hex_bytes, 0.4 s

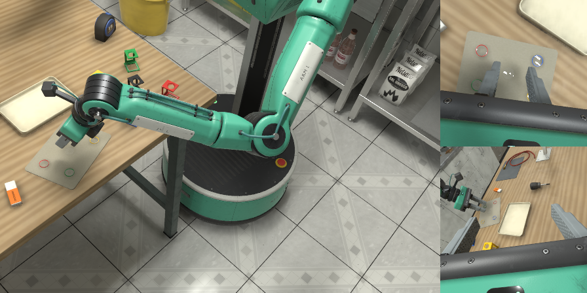R -367 679 1030, -22 38 -90, -92 24 32, 110. L -250 878 677, -48 86 16, 32 0 95, 40. Camera 938, 10 79 61, 99 -12 0

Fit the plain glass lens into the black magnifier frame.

8008007FF8008008000007517C7925800800800BD2
